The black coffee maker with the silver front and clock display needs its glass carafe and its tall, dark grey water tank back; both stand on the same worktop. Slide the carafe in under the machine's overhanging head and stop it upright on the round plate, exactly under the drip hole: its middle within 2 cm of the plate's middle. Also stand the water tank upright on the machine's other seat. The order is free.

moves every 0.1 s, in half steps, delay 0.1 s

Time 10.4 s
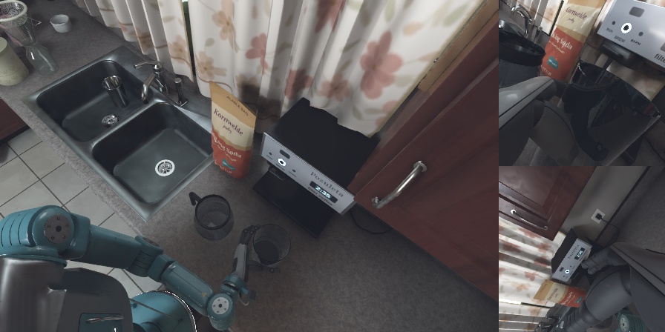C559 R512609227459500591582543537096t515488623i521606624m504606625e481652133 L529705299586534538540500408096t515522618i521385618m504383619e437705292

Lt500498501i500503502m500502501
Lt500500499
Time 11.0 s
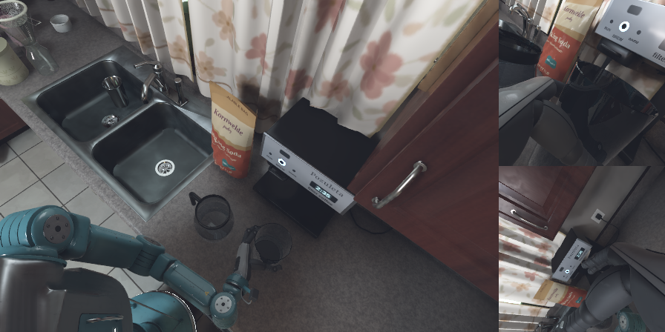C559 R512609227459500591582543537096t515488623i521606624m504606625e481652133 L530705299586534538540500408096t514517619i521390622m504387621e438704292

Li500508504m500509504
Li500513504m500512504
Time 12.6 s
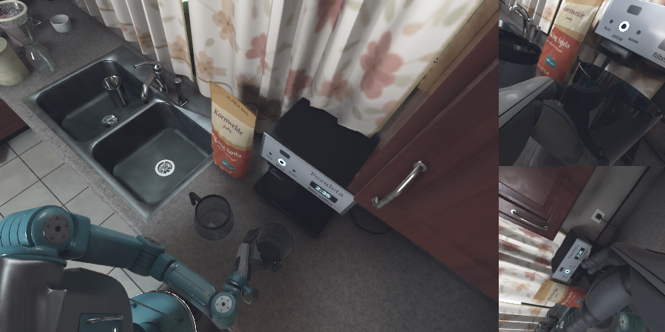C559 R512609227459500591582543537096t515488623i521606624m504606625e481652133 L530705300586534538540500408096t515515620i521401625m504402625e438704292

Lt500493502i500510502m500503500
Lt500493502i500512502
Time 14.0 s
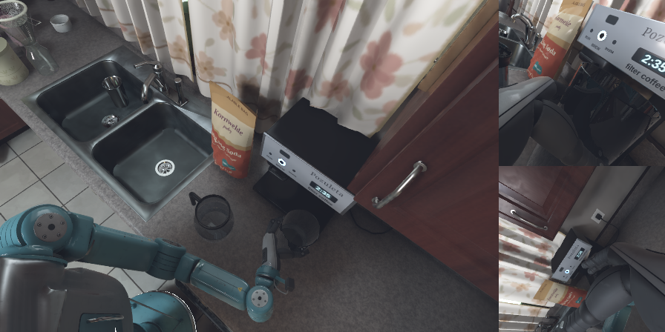C559 R512609227459500591582543537096t515488623i521606624m504606625e481652133 L548695307582529550552500414096t514512621i521401625m504401625e456693288

L507500499t502483502
L500500500t502482503i500523502m501511500
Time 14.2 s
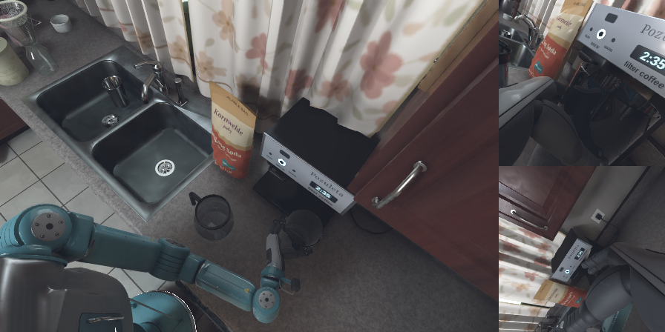C559 R512609228459500591582543537096t515488623i521606624m504606625e481652133 L549695307581529552554500416096t514512621i521401625m503402625e459690287

hold
Lt503480503i500525502m501512500
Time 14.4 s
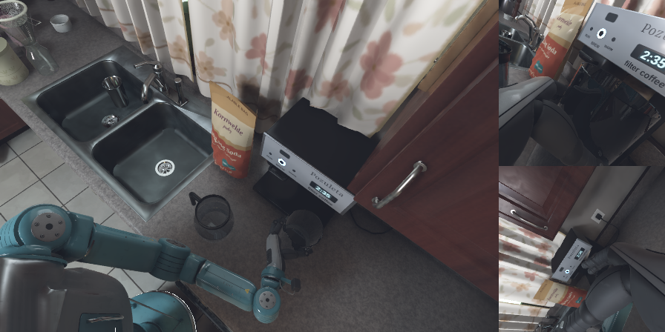C559 R512609227459500591582543537096t515488623i521606624m504606625e481652133 L549695307581529551554500416096t514513621i521401625m504402625e459690287

L504498507500502500500
L516498524499506499500
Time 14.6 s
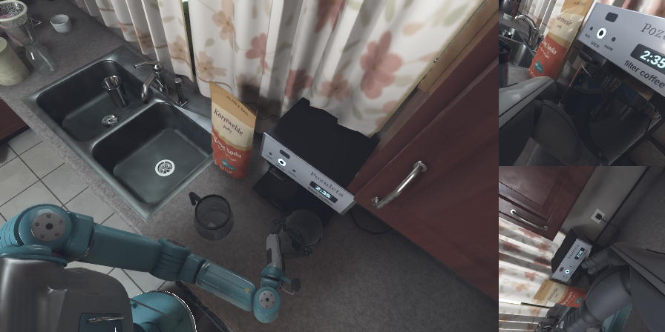C559 R512609228459500591582543537096t515488623i521606624m504606625e481652133 L550695307581529551554500416096t514513621i521402625m504402625e459690287

L529498541499512499500
L540500558500518500500
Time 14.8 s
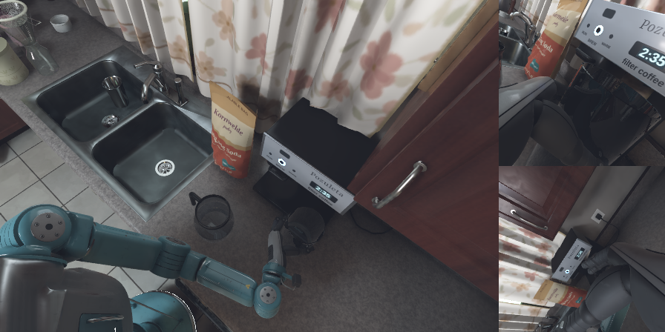C559 R512609227459500591582543537096t515488623i521606624m504606625e481652133 L552695310582529549551499414096t514513621i521402625m504402625e459690289

L546500564500520500500
L547500565500520500500
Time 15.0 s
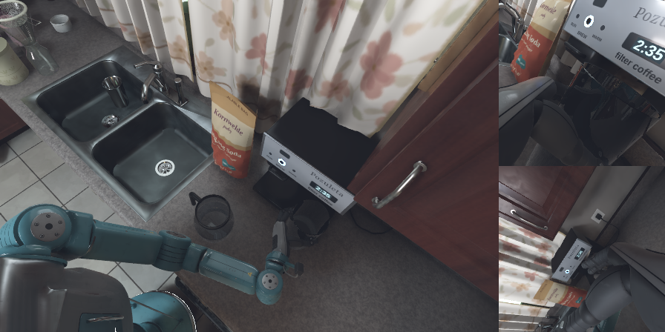C559 R512609228459500591582543537096t515488623i521606624m504606625e481652133 L557696317585529543545500411096t514513621i521402625m504402625e459689293

L544500559500518500500
L539500553499514499500
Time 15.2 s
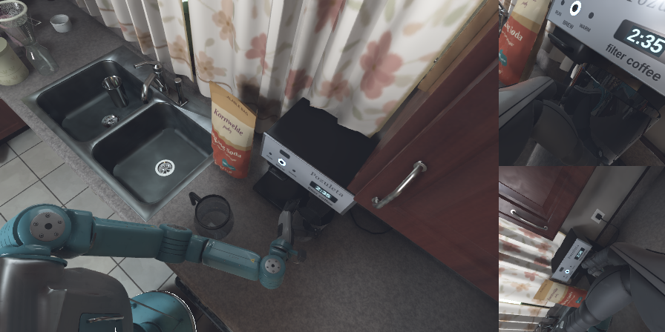C559 R512609228459500591582543537096t515488623i521606624m504606625e481652133 L562696323588529537539500408096t514513621i521402625m504402625e460688297

L538498549499512499500
L537498548500512500500
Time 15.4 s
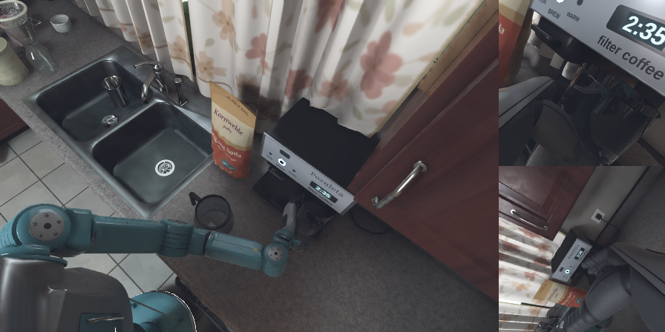C559 R512609228459500591582543537096t515488623i521606624m504606625e481652133 L566696329590529533534499406096t514513621i521402625m504402625e461686301

L535498546500512500500t503481503
L534500545500510500500
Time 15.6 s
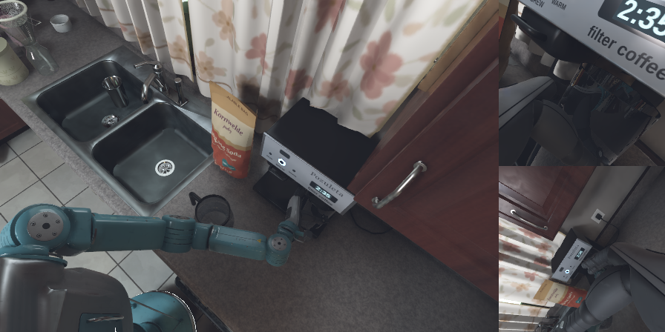C559 R512609228459500591582543537096t515488623i521606624m504606625e481652133 L570696334591529529530500405096t514513621i521402625m504402625e463684303

L530500537500510500500
L524500527500508500500
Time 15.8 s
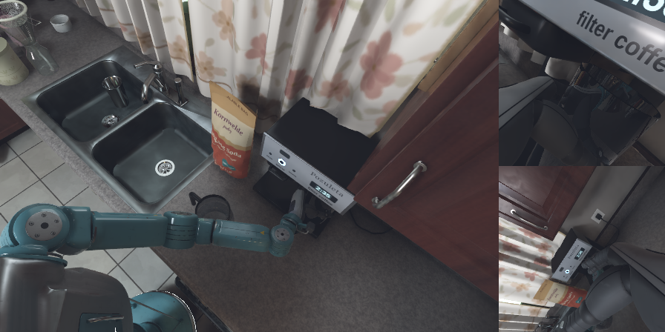C559 R512609228459500591582543537096t515488623i521606624m504606625e481652133 L574697338592529525527500404096t514513621i521402625m504402625e465681305

L513506518
L505510509500502500500
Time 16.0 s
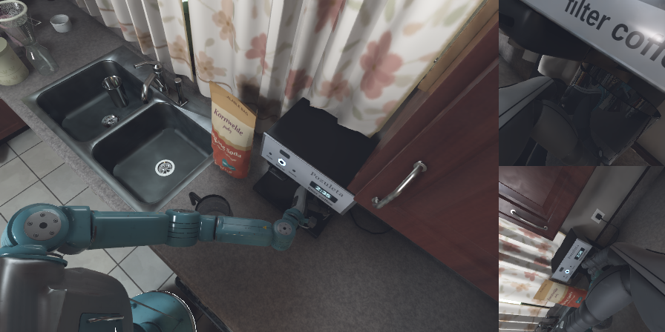C559 R512609228459500591582543537096t515488623i521606624m504606625e481652133 L577697341593529523524500403096t515513621i521402625m504402625e467678305

L501510501
hold
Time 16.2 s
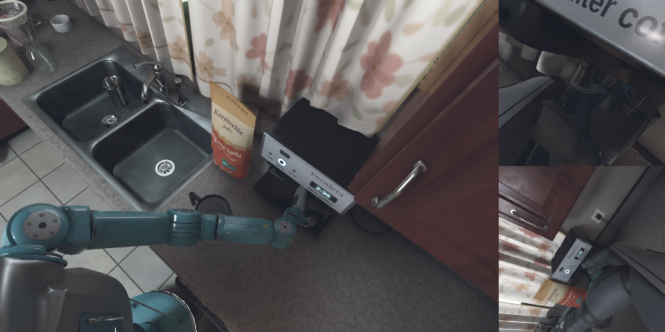C559 R512609228459500591582543537096t515488623i521606624m504606625e481652133 L577699341593529522523500403096t515513621i521402625m504402625e468677305

Lt502482503m500512501
L499504501
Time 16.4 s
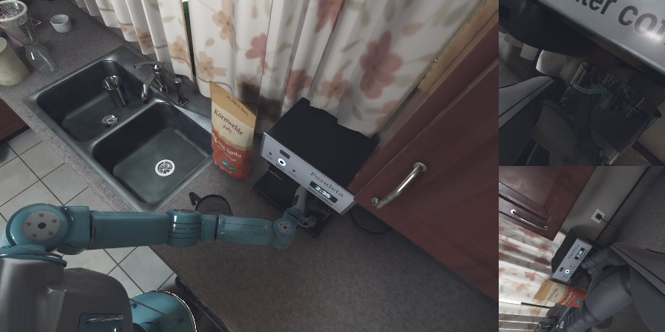C559 R512609227459500591582543537096t515488623i521606624m504606625e481652133 L577699341593529522523500403096t516513622i521402625m504402625e468677305

hold
hold
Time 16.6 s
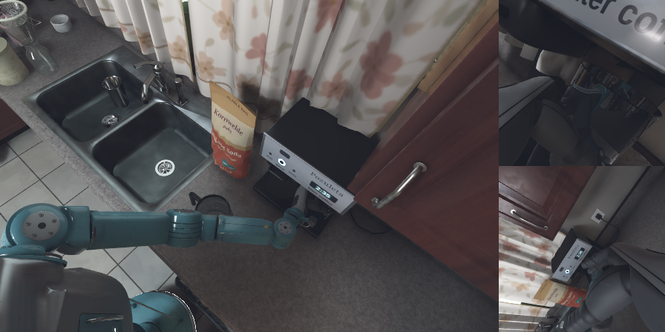C559 R512609227459500591582543537096t515488623i521606624m504606625e481652133 L577699341593529522523500403096t517513621i522402625m504403626e468677305

L500498500
Lt498481503
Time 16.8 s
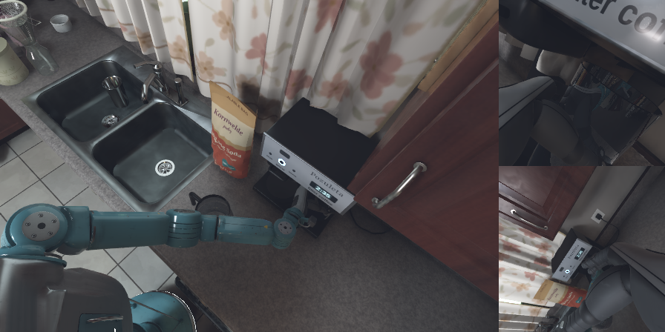C559 R512609227459500591582543537096t515488623i521606624m504606625e481652133 L577699341593529522523500403096t517514622i522402625m504403626e468677305

hold
hold
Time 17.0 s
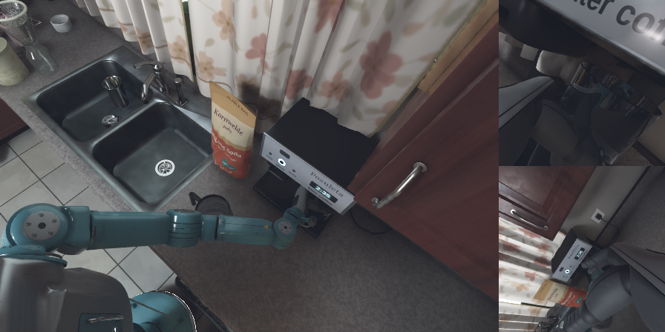C559 R512609227459500591582543537096t515488623i521606624m504606625e481652133 L577699341593530522524500403096t516514622i521402625m504403626e468677305

hold
hold
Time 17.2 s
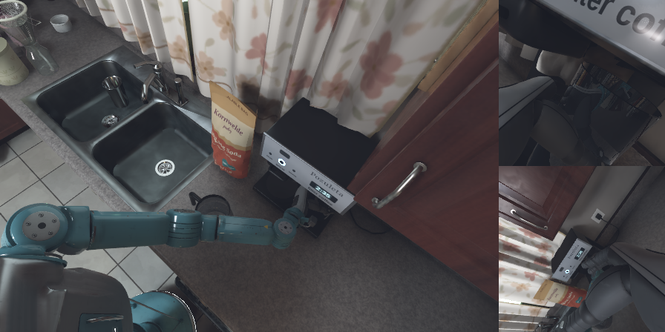C559 R512609227459500591582543537096t515488623i521606624m504606625e481652133 L577699341593529522524500403096t515513621i521402625m504403626e468677305

L500498500
hold
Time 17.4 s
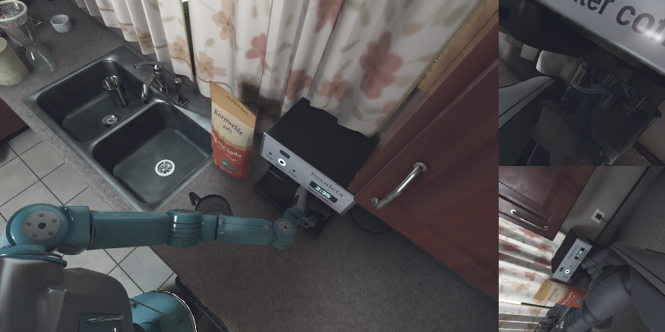C559 R512609227459500591582543537096t515488623i521606624m504606625e481652133 L577699341593529522524500403096t515513622i521402625m504402626e468677305

L500500500t499486502i499519502m500508500
Lt500495501i500506501m500503500
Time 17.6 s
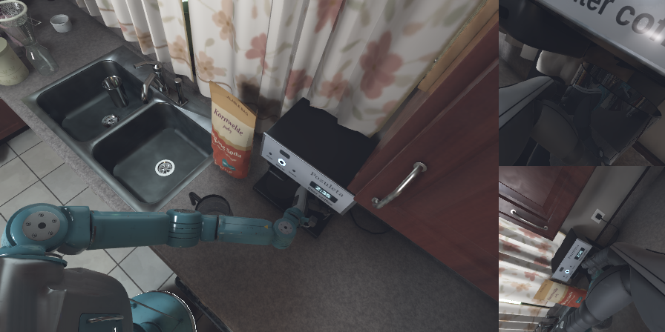C559 R512609227459500591582543537096t515488623i521606624m504606625e481652133 L577699341593529522524500403096t515513622i521402625m504402626e468677305

Lt500501500i500500501m500499500
Lt500502499i500500501
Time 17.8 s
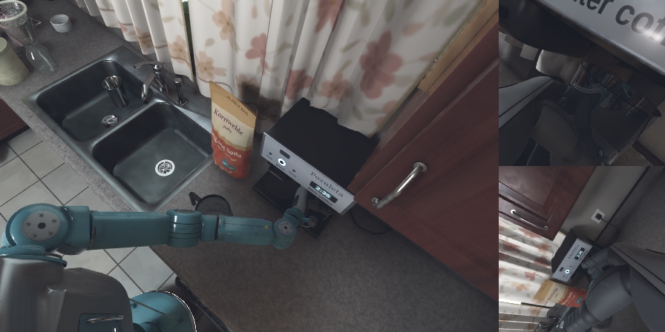C559 R512609227459500591582543537096t515488623i521606624m504606625e481652133 L577699341593529522524500403096t515513622i521400625m504401626e468676305

Lt501503499i500500501m500499501
Lt501502498i500501500m500498500
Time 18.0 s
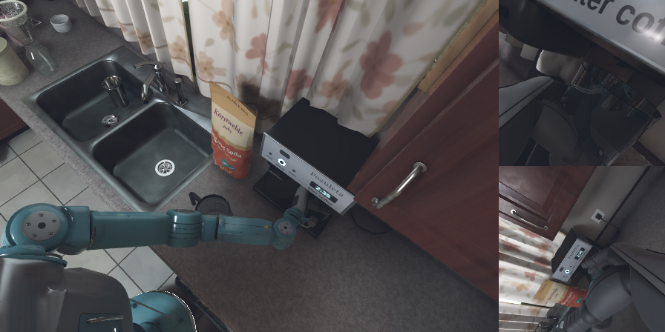C559 R512609227459500591582543537096t515488623i521606624m504606625e481652133 L577699341593529523524500403096t515516621i521398625m504400626e468676305

Lt501504497i500496499m500493499
Lt506509495i500488495m500488496
